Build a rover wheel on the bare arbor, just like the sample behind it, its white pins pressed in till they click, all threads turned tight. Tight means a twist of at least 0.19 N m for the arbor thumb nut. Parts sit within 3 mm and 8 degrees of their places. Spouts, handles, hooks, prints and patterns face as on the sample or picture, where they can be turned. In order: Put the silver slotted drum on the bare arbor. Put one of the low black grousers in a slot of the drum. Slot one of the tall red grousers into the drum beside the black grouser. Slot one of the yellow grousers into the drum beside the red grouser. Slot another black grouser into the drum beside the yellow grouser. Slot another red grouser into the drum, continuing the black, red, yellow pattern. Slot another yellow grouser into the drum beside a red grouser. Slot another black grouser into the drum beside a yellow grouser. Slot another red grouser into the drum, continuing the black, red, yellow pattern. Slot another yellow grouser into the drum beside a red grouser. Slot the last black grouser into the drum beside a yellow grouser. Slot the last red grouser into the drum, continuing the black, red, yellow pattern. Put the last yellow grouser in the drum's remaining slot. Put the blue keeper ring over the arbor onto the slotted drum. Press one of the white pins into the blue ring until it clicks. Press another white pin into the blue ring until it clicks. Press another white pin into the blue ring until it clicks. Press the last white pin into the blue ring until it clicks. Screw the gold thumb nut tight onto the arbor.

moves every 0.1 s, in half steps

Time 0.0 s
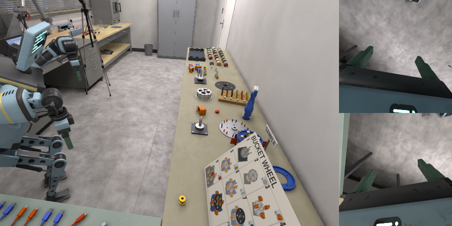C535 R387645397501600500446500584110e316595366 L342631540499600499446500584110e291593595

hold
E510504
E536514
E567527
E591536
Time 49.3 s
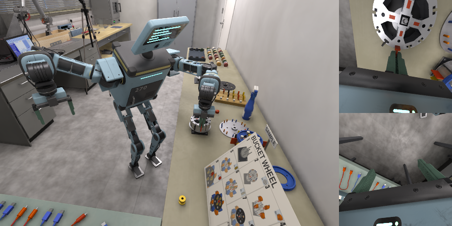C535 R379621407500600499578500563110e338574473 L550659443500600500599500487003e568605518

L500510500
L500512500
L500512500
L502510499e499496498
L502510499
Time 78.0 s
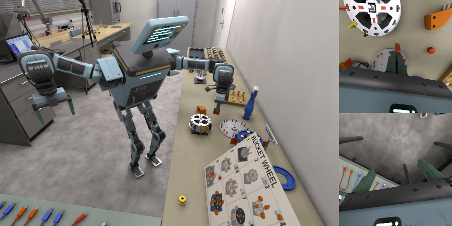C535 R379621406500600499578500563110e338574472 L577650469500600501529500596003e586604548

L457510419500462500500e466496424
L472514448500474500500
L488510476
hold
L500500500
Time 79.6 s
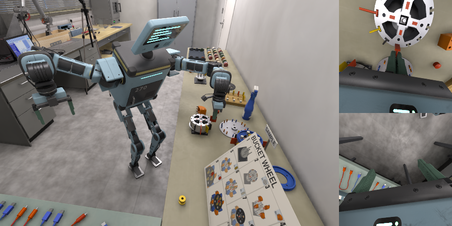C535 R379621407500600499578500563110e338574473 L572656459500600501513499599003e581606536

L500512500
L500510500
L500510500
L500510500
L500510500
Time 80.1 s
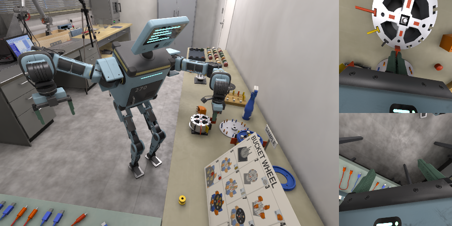C535 R379621407500600499578500563110e338574473 L572659460500600501513499599003e581608536

L500510500
L500512500
L500512500
L500512500
L500510500
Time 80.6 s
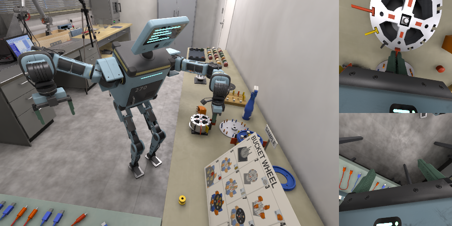C535 R379621406500600499578500563110e338574473 L572663459500600501513499599003e581610536

L500510500
L500510500
L502510499
L502506499
hold
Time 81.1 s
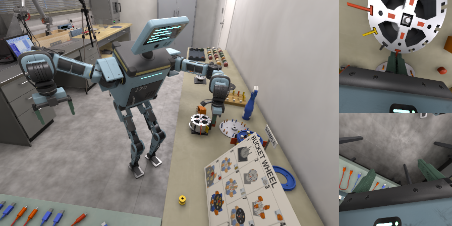C535 R379621407500600499578500563110e338574473 L572665459500600501513500599003e581611536

hold
L500502500500500500510
hold
hold
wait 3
L501476504500502500500
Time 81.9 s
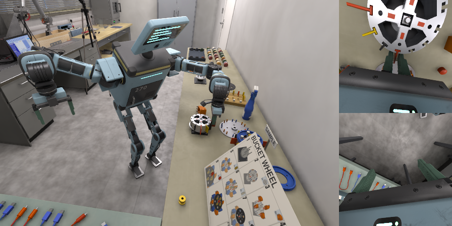C535 R379621407500600499578500563110e338574473 L572665459500600501513499599013e581611536

L507454518500506500500
L525458555500522500500e526474554
L542476592500540500511
L553488612500548500500
L554496616500550500500
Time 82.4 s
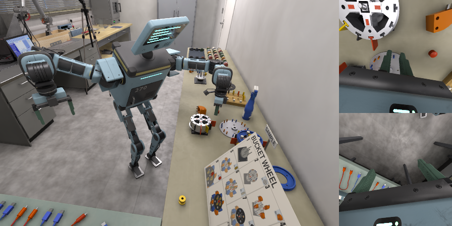C535 R379621407500600499578500563110e338574473 L580657477500600500538500592024e588607553

L554502619501550502500
L556502618503550500500e512500615
L560500614502552499500e503496617
L565500610500552500500e495500608
L573502603501552502500e489506597
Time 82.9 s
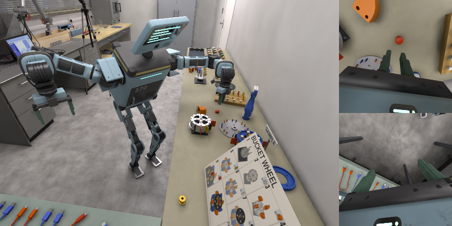C535 R379621407500600499578500563110e338574472 L596657508500600500577500564024e591608585

L585498596502554499500e487500578
L594502586502554499500
L602500576500552500500
L607500570500552500500
L610500564502552499500
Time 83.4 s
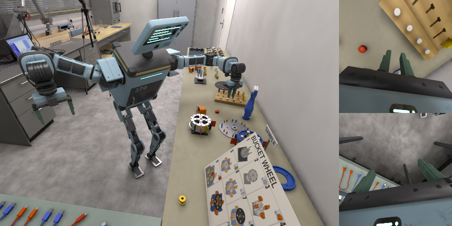C535 R379621407500600499578500563110e338574473 L622657531499600499598501520024e588609600

L613500562502552499500
L612502560502550499500e505492481
L608510559500548497500
L599520553500546497500
L568536535500532497500
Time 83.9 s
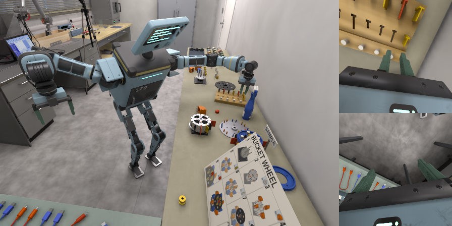C535 R379621407500600499578500563110e338575473 L651659548499600500597501475024e589609594

L533544514500516497500
L513530503
hold
L500500497
hold
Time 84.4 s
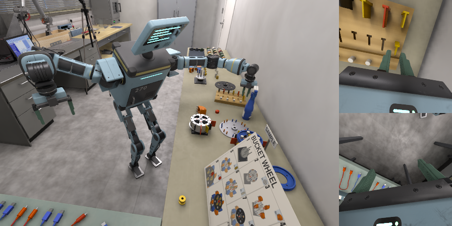C535 R379621407500600499578500563110e338574473 L655665550500600500595500468024e590611591

L500502500
L500514500
L502524499
L500528497
L499526498
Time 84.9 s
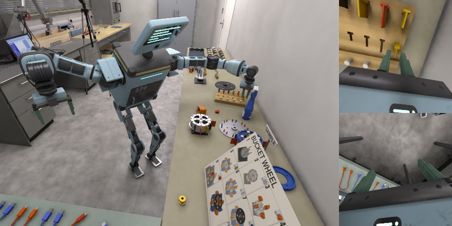C535 R379621407500600499578500563110e338575473 L656669550500600500595500468024e590612591

L500516500
hold
hold
hold
L500500500501500502476
hold
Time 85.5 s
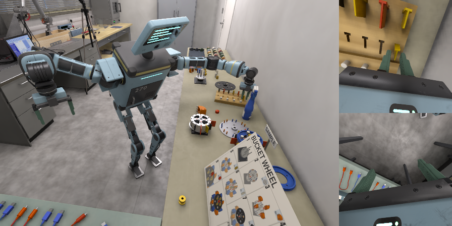C535 R379621407500600499578500563110e338575473 L656671550500600500595500468017e590613590

L500500500
hold
hold
hold
L500470500
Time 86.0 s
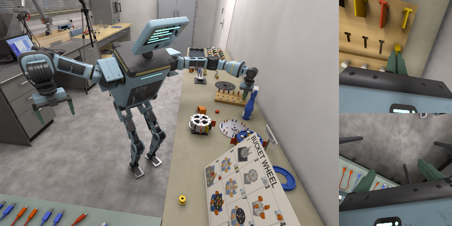C535 R379621407500600499578500563110e338575473 L656671550499600500595501468003e590613590

L496438498500498500500
L477410485500486500500
L455402470500470500500e497466518
L431432454500454500500e495478525
L413472442498442501500e495494525
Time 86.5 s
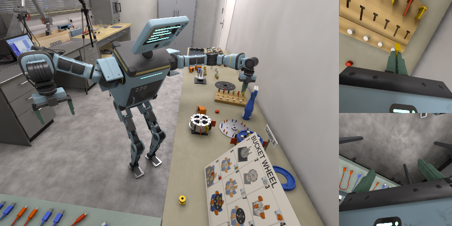C535 R378621406500600499578500563110e338574473 L644651542500600500600500494003e589606594

L404496437500436503500e495500519
L401500434500434503500
L397502429500434503500
L396502425500432503500
L397502422500428503500
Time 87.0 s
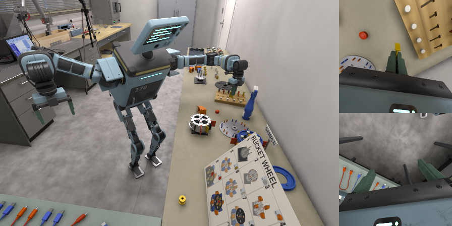C535 R379621407500600499578500563110e338574473 L617650523500600500584500554003e589607595

L400502417498426501500e508494457
L404502408498426501500e510490437
L406502399498424501500e509492417
L409502393501422502500e505494402
L414498390498422501500e499492395
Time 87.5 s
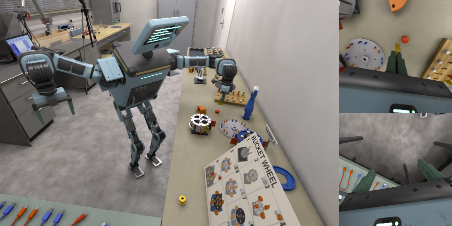C535 R379621406500600499578500563110e338574473 L592650497500600501528499596003e591605576

L417502390498422501500e491494395
L418502391498424501500e482494388
L422500396500428500500e475494394
L438508419500442500500e475500417
L458516446497460500500e482506447
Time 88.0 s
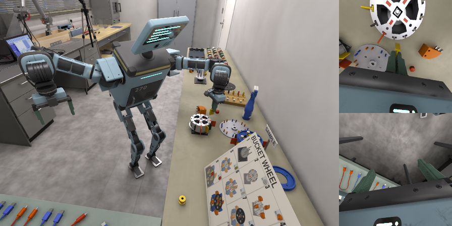C535 R378622406500600499578500563110e338574473 L572652471499600501467499594003e586604548

L481512474497480500500e492506478
Le498500494
hold
L500500500500500500500
hold
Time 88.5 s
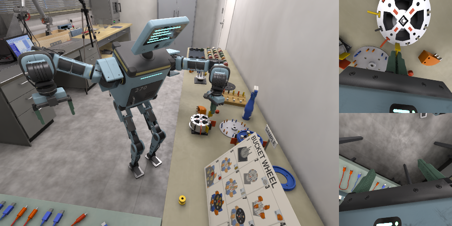C535 R379621407500600499578500563110e338574473 L570653469500600500462500592003e585604545

L501502502
L500504503
L500508503
L501510502
L502510499
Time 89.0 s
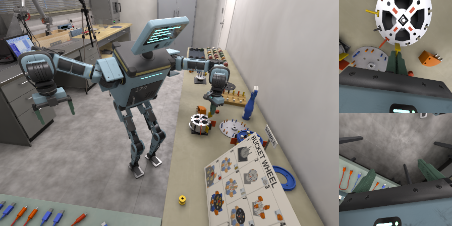C535 R379621407500600499578500563110e338574473 L570654469500600500462500592003e585605545

L500510500
L500512500
L500512500
L500510500
L500510500
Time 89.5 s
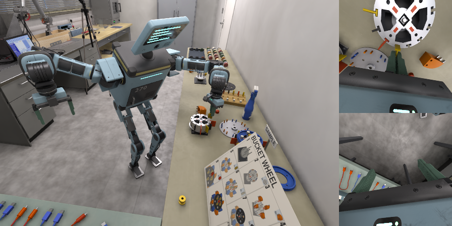C535 R379621406500600499578500563110e338574473 L571657469500600500462500592003e585607545

L500510500
L500510500
L500512500
L500512500
L500510500
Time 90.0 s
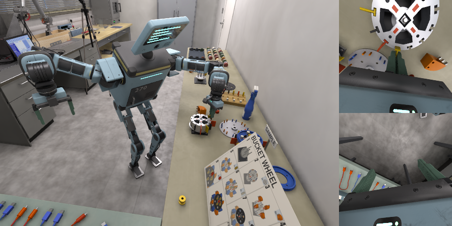C535 R379621407500600499578500563110e338574473 L571660469500600500462500592003e585608545

L500510500
L500512500
L500512500
L500510500
L500510500
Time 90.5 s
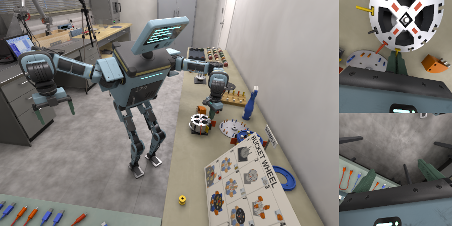C535 R379621407500600499578500563110e338574473 L571663469500600500462500592003e585610545

L500512500
L500510500
L500506500
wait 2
L500502500500500500510
hold
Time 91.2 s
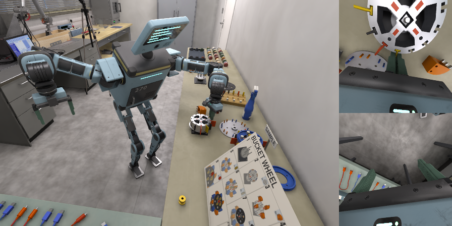C535 R379621407500600499578500563110e338574473 L570665469500600500462500592007e585611545

hold
hold
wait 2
L502474506500504500500
L507452521500512500500e507474518
L523456562500536500500e520474562
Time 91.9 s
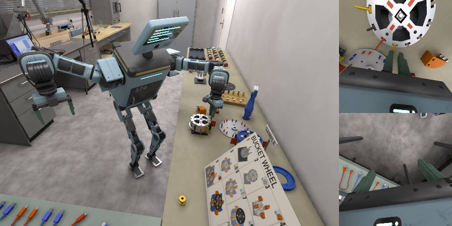C535 R379621406500600499578500563110e338574473 L572659473500600500469500595013e586608547

L540476602500558500511e528486599
L549492623500570500500
L548500627503572500500
L548500627503574500500
L548500627500574500500
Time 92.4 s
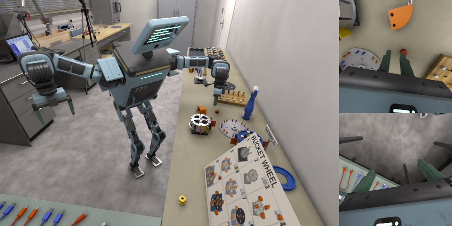C535 R379621406500600499578500563110e338574473 L584657506499600500534500594024e591608579

L549502628500574500500
L548500627502574499500
L548500627503574500500
L548500627503574500500
L548500627502574499500
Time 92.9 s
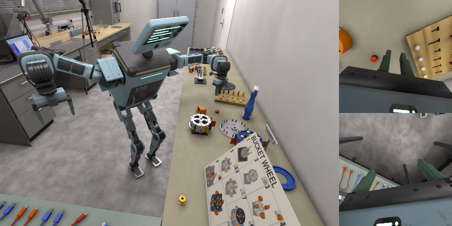C535 R379621406500600499578500563110e338574473 L597657541499600500587501550024e583609613

L549500625502574499500
L547500622502574499500
L545502621502572499500e443504573
L545508621502572499500e444510564
L545516614500568500500
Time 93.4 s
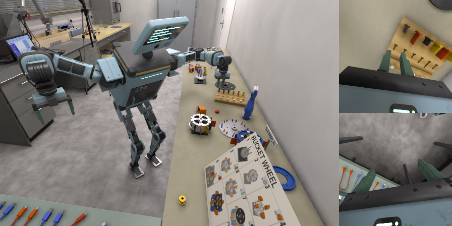C535 R379621407500600499578500563110e338574473 L610658574500600499599500485024e567610635

L531534581500548500500
L514548543503526500500
L506532513502512499500
L503512503
hold
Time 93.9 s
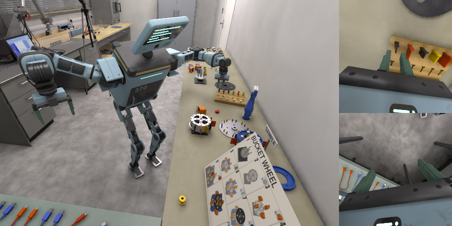C535 R379621407500600499578500563110e338574473 L613665583500600500595500468024e561610640

hold
L500512497
L499524496
L499526498
L500524500
L500516500
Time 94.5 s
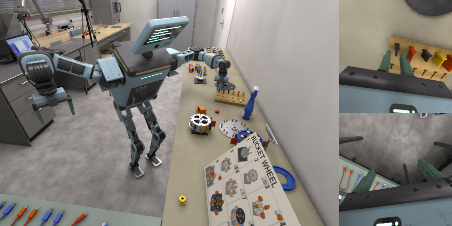C535 R379621407500600499578500563110e338574473 L613670583499600500595500468024e562609640

hold
hold
hold
L500498500500500500476
hold
L500500500
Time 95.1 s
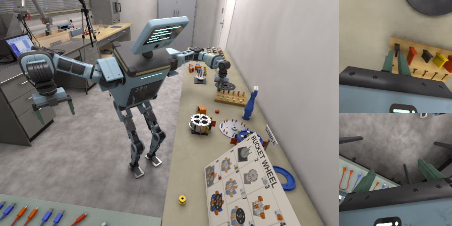C535 R379621407500600499578500563110e338574473 L613671583500600500595500468007e562609640

hold
hold
hold
hold
hold
L500472500
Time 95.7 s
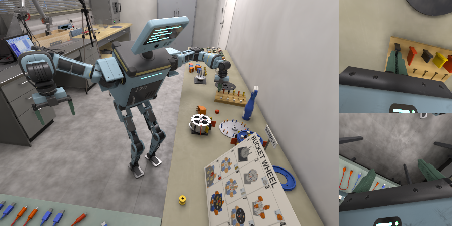C535 R379621406500600499578500563110e338574473 L613670583499600500595500468003e562609640

L499440496500496500500e502504499
L489412478500482500500e509506492
L479402455500466500500
L468432430501448502500
L459472409501432502500
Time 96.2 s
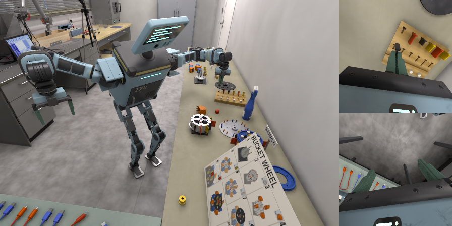C535 R378621407500600499578500563110e338574473 L608650571500600500600500498003e566609636

L455494402500424500500
L454498400498424501500
L454500400498424501500
L453500399498422501500
L454500400498422501500
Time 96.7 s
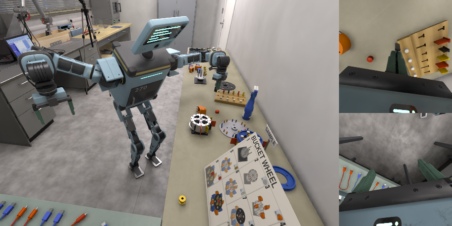C535 R379621406500600499578500563110e338574473 L595650544499600501576500564003e579608620

L454500400498422501500
L454500398500420500500e541492409
L453500396500420500500e536486403
L452500395497418500500
L451500393497416500500
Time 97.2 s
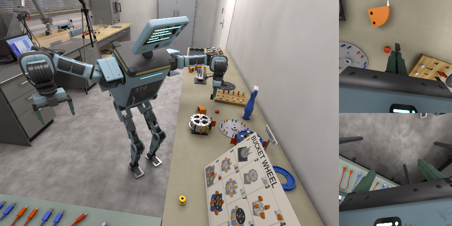C535 R379621406500600499578500563110e338574472 L582650515500600501512500599003e589606594

L450498389498414501500
L446500384498410501500
L443500381500408500500e496488376
L444500382500408500500e485486375
L454506400499422498500e480490397
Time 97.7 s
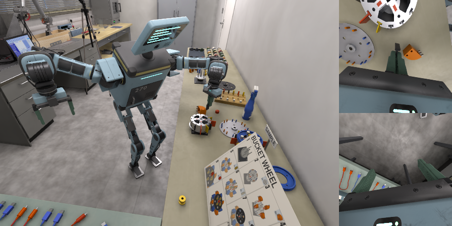C535 R379621406500600499578500563110e338574473 L568650484499600501435498576003e590604560

L467514429497444500500
L484514462497468500500
hold
hold
hold
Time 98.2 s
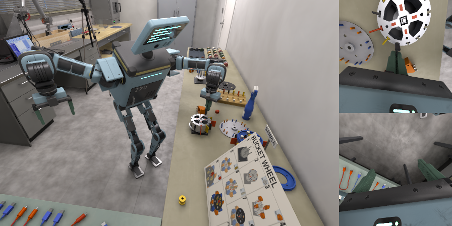C535 R379621407500600499578500563110e338574473 L565652477500600500421500561003e587604550

hold
L498502501
L498504501
L498506501
L500510500
L500512500
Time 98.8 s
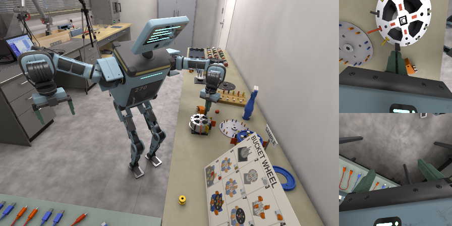C535 R379621407500600499578500563110e338574473 L564654477500600500421499561003e587605550

L500510500
L500510500
L501510502
L501510502
L500510500
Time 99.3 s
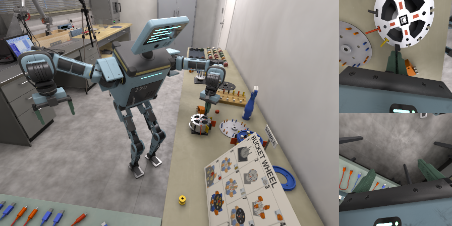C535 R379621406500600499578500563110e338574473 L564657477500600500421500561003e587606551

L500512500
L500512500
L500512500
L500510500
L500510500
